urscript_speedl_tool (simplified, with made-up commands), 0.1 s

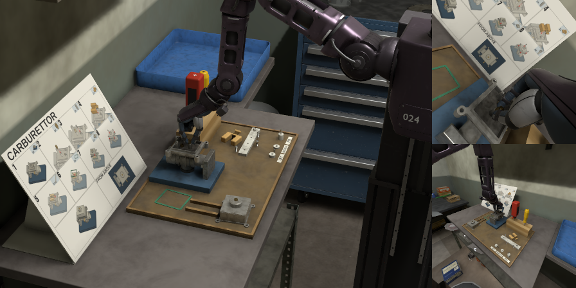R -56 980 1601, 0 100 0, -99 -1 12, 0, tips 13 30 105, 13 47 106, 5 37 56, -8 33 51, -18 33 46. Base. Camera 2002, 1 53 85, 100 -1 0

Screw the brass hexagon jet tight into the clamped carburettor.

speedl(in_tool([-0.008, 0.000, -0.002, 0.00, 0.01, 0.44]), a=5)
rq_move(255)
set_thumb([0.000, 0.000, 0.000])
set_index([0.000, 0.000, 0.000])
set_middle([0.000, 0.000, 0.000])
set_ring([0.001, -0.001, -0.012])
set_little([0.000, 0.000, 0.000])
set_base([0.000, 0.000, 0.00])
